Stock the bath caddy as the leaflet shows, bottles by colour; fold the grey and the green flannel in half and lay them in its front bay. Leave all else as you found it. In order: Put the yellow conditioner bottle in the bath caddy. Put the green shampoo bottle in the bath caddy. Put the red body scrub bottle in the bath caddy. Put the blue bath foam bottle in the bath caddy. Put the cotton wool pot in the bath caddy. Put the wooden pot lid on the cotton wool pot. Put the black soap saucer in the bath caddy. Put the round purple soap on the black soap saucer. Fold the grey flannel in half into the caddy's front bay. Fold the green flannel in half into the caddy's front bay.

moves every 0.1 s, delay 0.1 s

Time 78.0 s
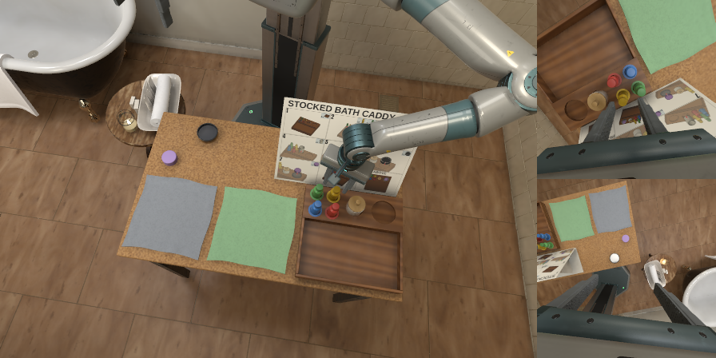C568 R428643411500600500413500549128e357584456 L553733339500600500412500548052e626629348

L426499545
L426499545500500500509e417524461
L426499546e412524466
L425499545500500501509e408525473
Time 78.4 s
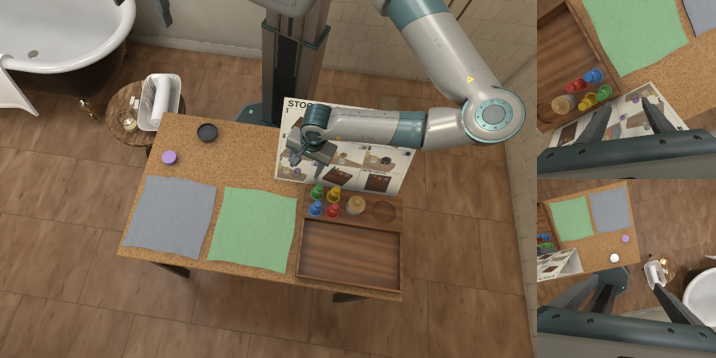C568 R428643411500600500413500549128e357584456 L527734354501600500412500548070e604636335

L425499546e406524479
L426499545500500501508
L426498545
L427498545500500501509
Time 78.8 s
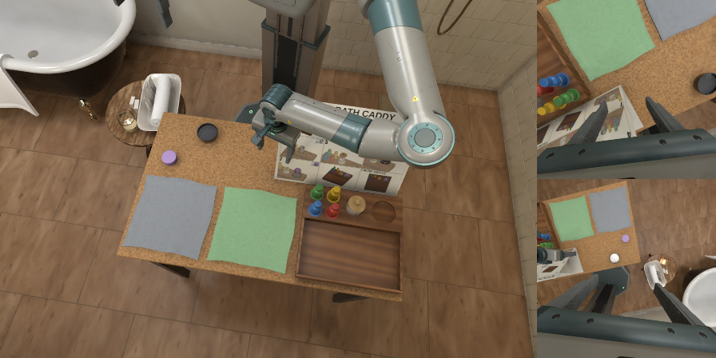C568 R428643411500600500413500549128e357584456 L504734368500600500412500548087e575644327

L427499546e407519507
L427502545500500500507e408517513
L427506544e411517520
L429515543500501500503e419522526
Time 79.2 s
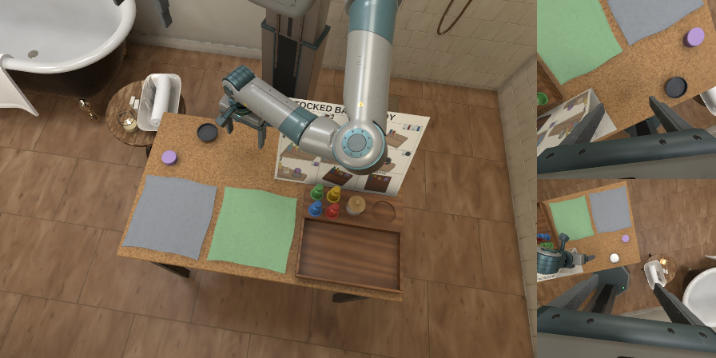C568 R427643411500600500413500549128e357584457 L484733379500600500412500548103e545650328

L433526541e428527532
L440537538e439531535
L446545533e449533536
L457544526500500502500e462531533
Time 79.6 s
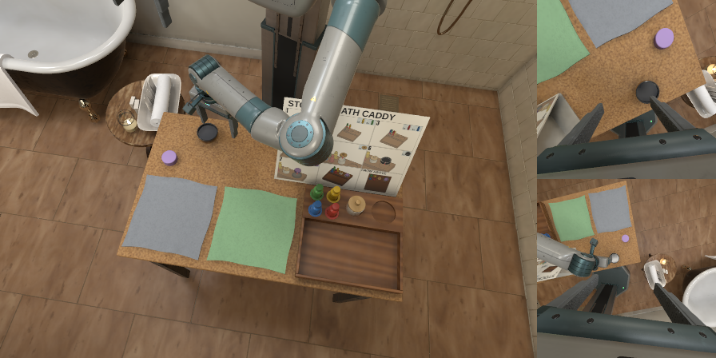C568 R427643411500600500413500549128e357584456 L462739392501600500413501549106e520658338

L470538519e476525525
L483528510
L493520505
L498513502
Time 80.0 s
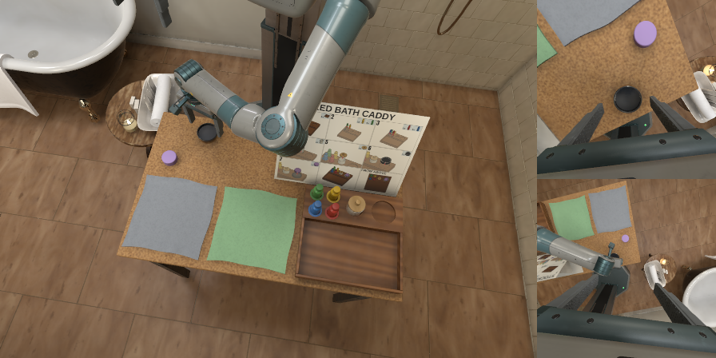C568 R427643411500600500413500549128e357584456 L448753401501600500413501549106e510666347

hold
hold
hold
hold
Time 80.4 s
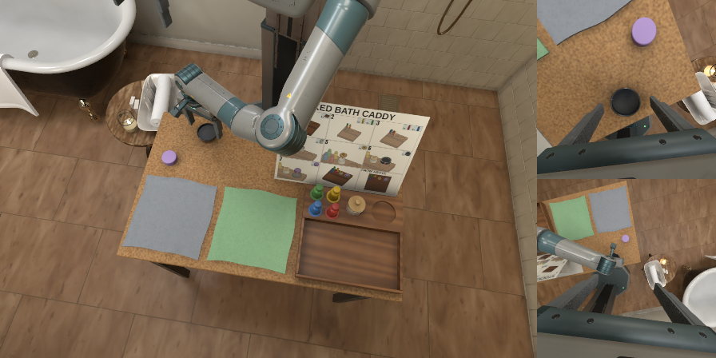C568 R427643411500600500413500549128e357584456 L447756401500600500413500549106e509668348

hold
L502499500
hold
L503499500
L503499499
hold
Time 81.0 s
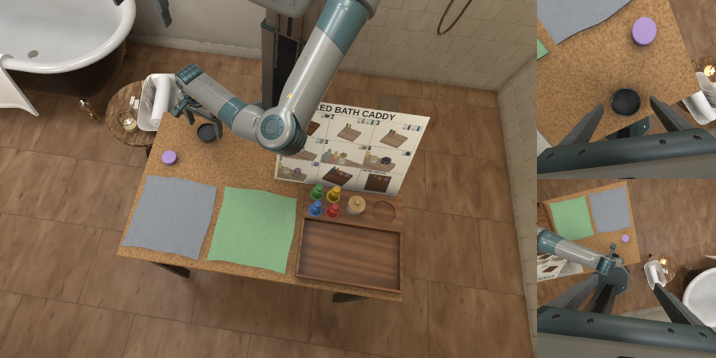C568 R427643411500600500413500549128e357584456 L447756401500600500413500549106e510668348

hold
L502499500
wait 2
L501501501
L501506501
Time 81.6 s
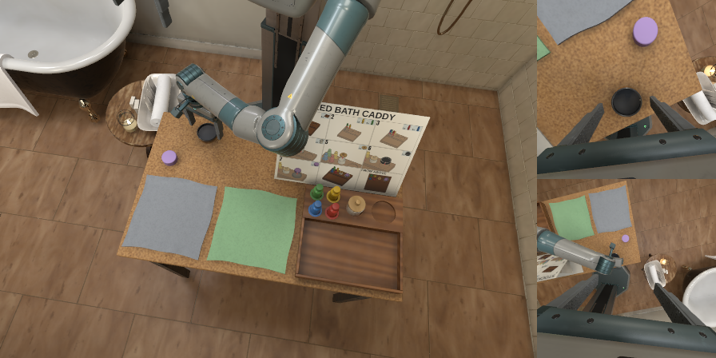C568 R427643411500600500413500549128e357584456 L447756401500600500413500549106e510668347

L501512501
L501517501
L501518500
L501514500
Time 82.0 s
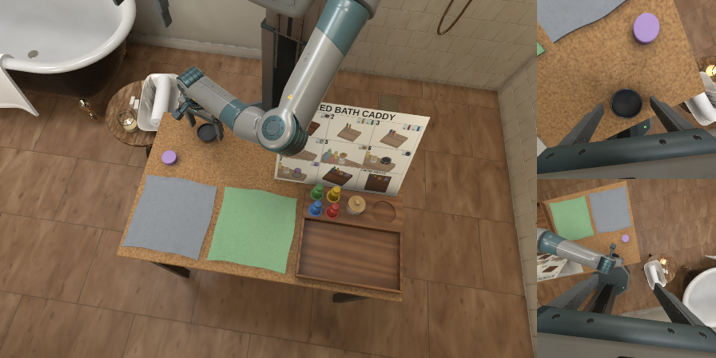C568 R427643411500600500413500549128e357584456 L447760401500600500413500549106e510670348

hold
hold
L501500500500500500460
L501500500500500500460
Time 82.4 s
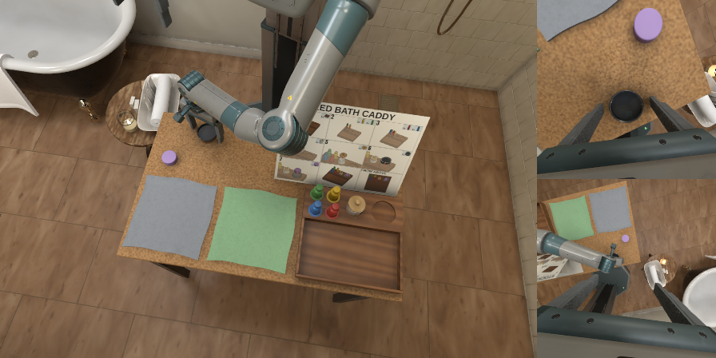C568 R427643411500600500413500549128e357584456 L447763401500600500413500549106e511672350

L501499500500500500460
L501499501500500500490
L501499501500500500490
L501499501500500500490
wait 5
L501491500
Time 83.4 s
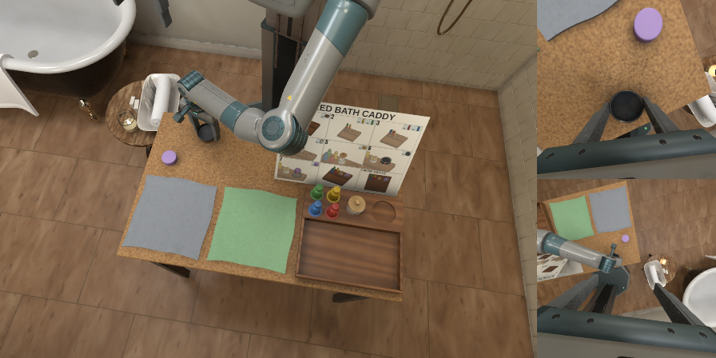C568 R427643411500600500413500549128e357584456 L447763401500600500413500549075e511672350

L501480500
L501459499e497477488
L503441499e496467483
L508426495e500458477
